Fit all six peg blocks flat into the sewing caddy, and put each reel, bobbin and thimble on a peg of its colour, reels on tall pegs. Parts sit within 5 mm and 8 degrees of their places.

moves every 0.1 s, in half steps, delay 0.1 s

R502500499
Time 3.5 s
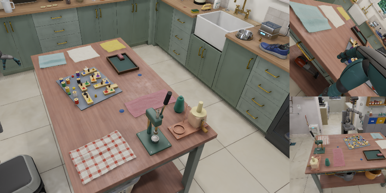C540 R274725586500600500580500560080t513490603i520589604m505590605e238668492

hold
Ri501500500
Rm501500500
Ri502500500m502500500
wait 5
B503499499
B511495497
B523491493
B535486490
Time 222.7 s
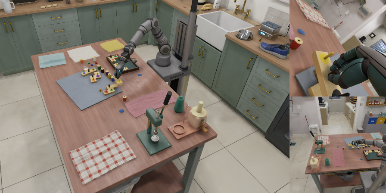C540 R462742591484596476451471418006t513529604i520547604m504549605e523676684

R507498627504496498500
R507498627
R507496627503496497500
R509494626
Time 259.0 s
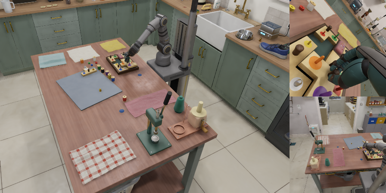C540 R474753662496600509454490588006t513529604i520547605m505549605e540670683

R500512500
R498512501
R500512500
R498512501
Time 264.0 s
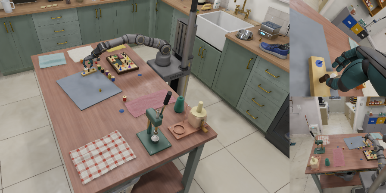C540 R396751633488599501401488505024t513521604i520558605m505558605e497707672

R500530500
R500528500
R500522500
hold
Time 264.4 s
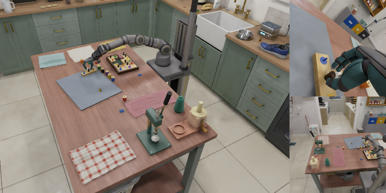C540 R396756633488599501401488505024t513521604i520558605m505558605e497707672

hold
R501500502
hold
hold
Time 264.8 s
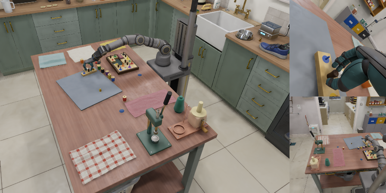C540 R397758633488599501401488505024t513521604i520558605m505558605e497707672

R498502501t500503500i500497500m500497500
R500504500t500505500i500495500m500495500
R500504500t500505500i500495500m500495500
Rt500504500i500495500m500495500
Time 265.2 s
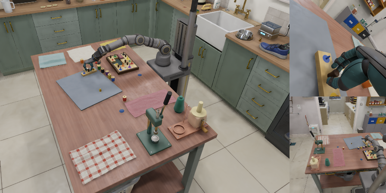C540 R397759633488599501401488505018t513524604i520554605m505555605e497708672

Rt500504500i500496500m500495500
Ri500497500
Rm500498499
Rt500507498i499496499m500496498
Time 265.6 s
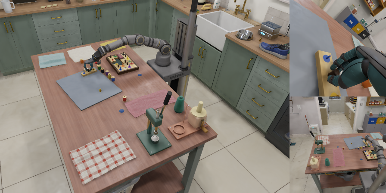C540 R397759633488599501401488505010t513527604i520550605m505551606e497707672

Rt501508498
Rt500506498m500497499
Rt500507498m500496498
Rt500508497i499497498
Rt500509497i499496498m499495498
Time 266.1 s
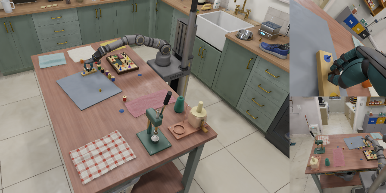C540 R397759633488599501401488505008t513529604i520549605m506550605e497708672

Rt500510497i499495498m499494498
R501498502
hold
hold
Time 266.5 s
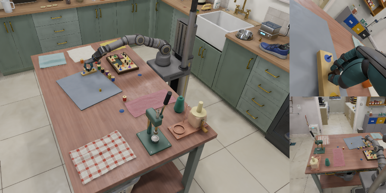C540 R397759633488599501401488505007t513529604i519548605m505550605e497707672

hold
R500492500
R500484500
R500472500
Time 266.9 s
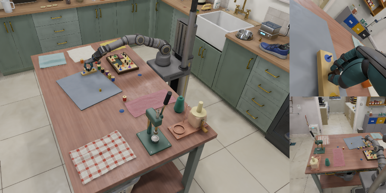C540 R397758633488599501401488505007t513529604i519548605m505550605e497707673

R501462502
R501458502
R501458502
R500466500
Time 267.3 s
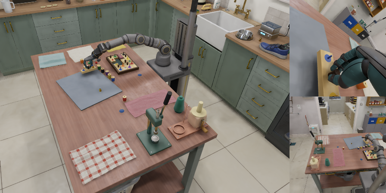C540 R397751633488599501401488505007t513529604i519548605m505550605e497706673

R500474500
R500486500t500510497m500494497
Rt500512496m500493497
Rt500514495i499494498m500492496
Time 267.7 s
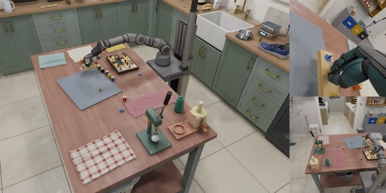C540 R397747633488599501401488505007t513529604i519548605m505550605e497706672

hold
R501498502
Rt501514495
hold
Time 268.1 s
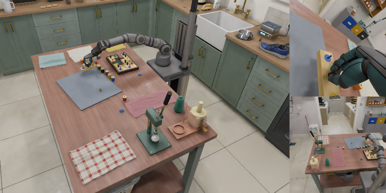C540 R397747633488599501401488505007t513529604i519548605m505550605e497706672

R501498502
R507498506
R519496514500496500500e511462528
R534494525500488500500
R547494535500478500500
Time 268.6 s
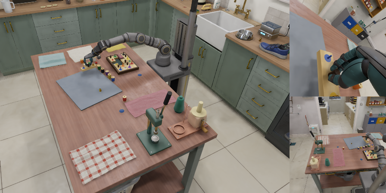C540 R398747634488599501401488504006t513529604i519548605m505550605e498703674

R554496541500468500500
R559496543500462500500
R559496543500458500500
R559496543502456499500
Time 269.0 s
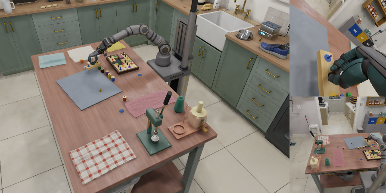C540 R407747641487599499402487487006t513529604i519548605m505550605e506689686

R556496542502456499500
R556496542501456497500
R556496542499456498500
R556496542499456498500e524504594
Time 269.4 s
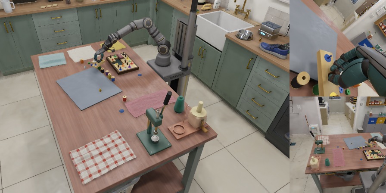C540 R418746649488599497409488460006t513529604i519548605m505550605e513682699

R556496542500456500500
R556494542501456497500
R554494542499456498500
R554494542499454498500
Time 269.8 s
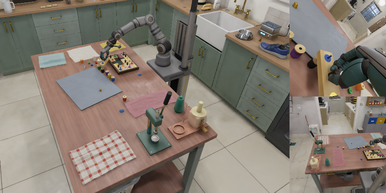C540 R429746656489599494424488437006t513529604i519548605m505550605e518683715

R554494542500454500500
R556492542500454500500
R556494542499456498500
R554494542499456498500
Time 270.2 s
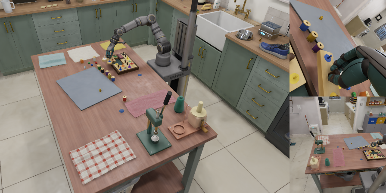C540 R439745664491599492445488418006t513529604i519548605m505550605e522689730

R554500542501456497500
R554506542501456497500
R550522538499464498500
R541534531499472498500
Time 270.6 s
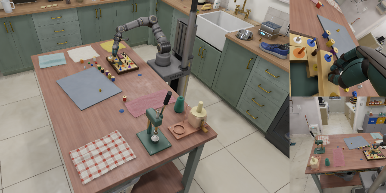C540 R449745671494599491469489406006t513529604i519548605m505550605e526696739

R525538518499484498500t500512496i500496499m500493497
R510532509t499510497i500497500m500494498
R501520502500498500500
Ri499497499
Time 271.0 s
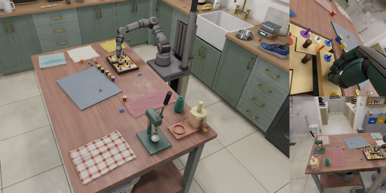C540 R455751676496599489481489402007t513529604i520548605m505550605e527701744

hold
hold
hold
hold
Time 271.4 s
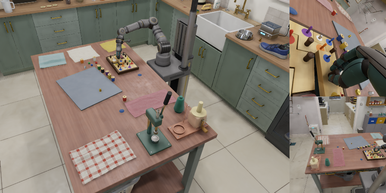C540 R455752676495599489482489402007t512529604i520548605m505550606e527702744

hold
R499500498
Rt501510497m499493497
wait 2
R499500498500502500500
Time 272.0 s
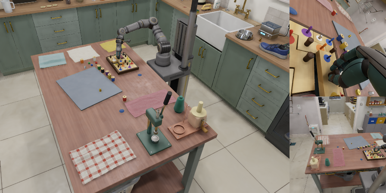C540 R455752676495599489481489402007t512529604i520548605m504550606e527702744

R500504500496506502500
R500506500
R501508502496504500500
R500508500
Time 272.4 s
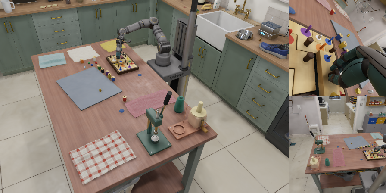C540 R455753676494599488479487403007t512530604i520548605m504550606e528702745

R500510500
R499512498
R497512499
R497512499
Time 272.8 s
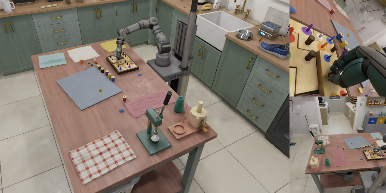C540 R455755676495599487478486403007t512530604i520548605m504550606e528703745

R500512500
R500512500
R500512500
R499508498
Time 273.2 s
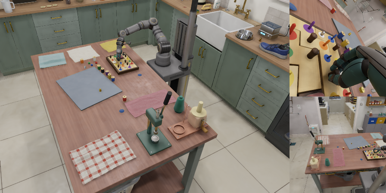C540 R455757676495599487478486403007t512530604i520548605m504550606e528704746

R499504498
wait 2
Rt500505498i500498499m500496498
R498496501t500499500i500499500m500499500
Ri500501500m500501500
Rt500499500i500502500m500502500
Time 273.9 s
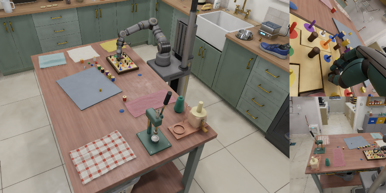C540 R455758676495599487478486403008t512529604i520548605m504550606e527704746

Rt500499500i500503500m500503500
R499498498t500497500i500503500m500503500
R499490498t500491500i500509500m500508500
R499478498i500509500
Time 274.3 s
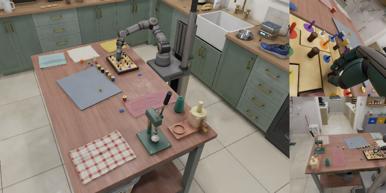C540 R455758676495599487478486403013t512527604i520551605m504553606e528704746

R490462498500504500500m501505499
R481450495502508499500e495484487
R463458489502520499500t501499500
R451476486503530497500
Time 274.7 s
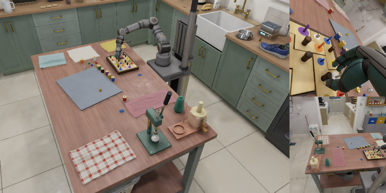C540 R454752675495599488476487404028t512519604i520559605m505560605e528702744

R444494484503538497500
R442500485505540496500
R442502485505540496500
R442502485503540497500
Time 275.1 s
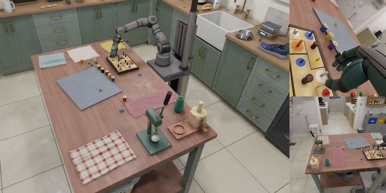C540 R444749673495599491456490411029t513518604i520560605m505560605e524696738

R442502485503542497500
R444502486503542497500
R444502486505542496500
R444502484505540496500
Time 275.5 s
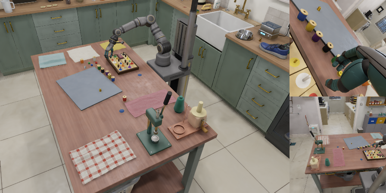C540 R434749670496600494434493425029t513518604i520560605m505560605e519690728

R442502485503540497500
R442502485503540497500
R443504487503540497500
R444506486505540496500
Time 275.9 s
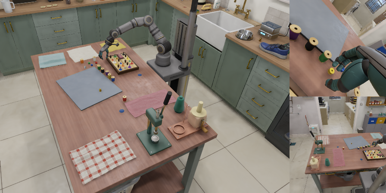C540 R423750668498600497417497444029t513518604i520560605m505560605e514687717

R444512486506538498500
R446518485504534498500
R460524488502522499500
R478528494502512499500
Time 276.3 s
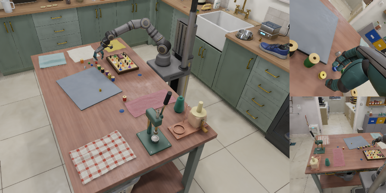C540 R413752665500600500406500466029t513518604i520560605m505560605e508688706

R493520499
hold
hold
hold
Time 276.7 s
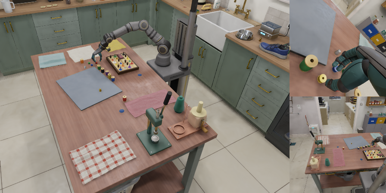C540 R410756664501600501404501471029t513518604i520560605m505560605e505690703

R499506503
R499514503
R498526501
R500532500
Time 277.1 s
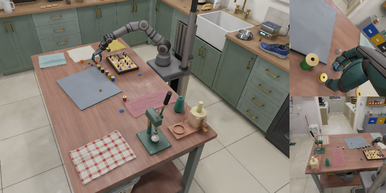C540 R410757664500600501404501471029t513518604i520560605m505560605e505691703

R500538500
R502538499498500501500
R500532500
R500522500
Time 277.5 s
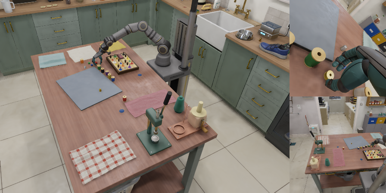C540 R410764664500600500404500471029t513518604i520560605m505560605e503692703

R500512500
hold
hold
hold
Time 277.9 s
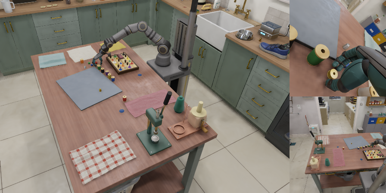C540 R410766664500600500404500471029t513518604i520560605m505560605e503693703

R500502500t500503500i500498500m500498500
R500504500t500505500i500495500m500496500
Rm500496500
Rt500504500i500495500m500496500
Rt500504500m500496500
